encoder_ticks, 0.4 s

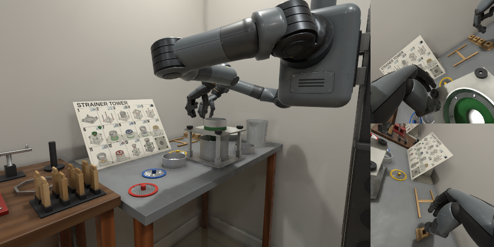R joints 29 46 -10 89 67 -77 -27, 636 -319 158, -1 -1 -100, 73 69 -2, 24, tips 17 27 124, 25 67 125, 6 66 124, -13 40 67. L joints 70 42 -77 125 40 -94 100, 497 -18 206, -2 0 -100, -100 -8 2, 31, tips 17 -23 123, 26 -71 125, 6 -71 124, -13 -40 66. Torso joints 673. Base. Camera -35 775 312, 60 -79 -15, -80 -61 0
2378,2569,1930,3059,2812,1175,1743,24,17,27,124,25,67,125,6,66,124,-13,40,67,2844,2530,1176,3466,2508,984,3189,31,17,-23,123,26,-71,125,6,-71,124,-13,-40,66,673,0,0,2048

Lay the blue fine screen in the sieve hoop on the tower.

2378,2569,1930,3059,2811,1176,1743,24,16,27,124,25,68,124,6,67,125,-13,40,67,2769,2634,1153,3484,2461,963,3297,31,17,-22,124,26,-71,125,6,-70,125,-13,-40,67,674,0,0,2048
